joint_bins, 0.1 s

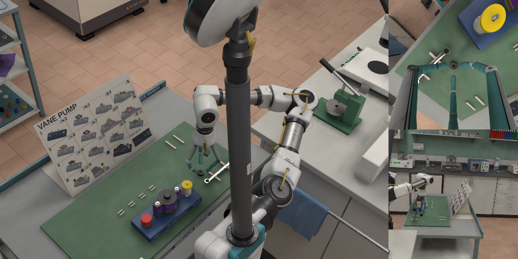R joints 124 72 -100 125 -77 96 -145, 401 -260 54, 0 0 -100, 95 31 0, 36, tips 0 -24 199, 21 13 199, -21 12 199. Torso joints 211. Camera -281 596 1375, 45 -53 -72, -73 -68 5

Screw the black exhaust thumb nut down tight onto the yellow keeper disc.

128 128 128 128 128 128 128 53 128 128 128 128 128 128 128 128 128 128
